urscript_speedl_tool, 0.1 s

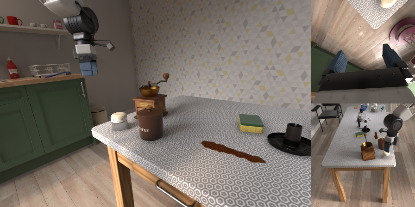R -274 27 638, 0 100 0, 19 0 -98, 94. Camera 249, -2 27 96, 100 6 0

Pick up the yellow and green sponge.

speedl(in_tool([0.188, 0.162, 0.013, 0.00, -0.01, -0.37]), a=5)
rq_move(0)
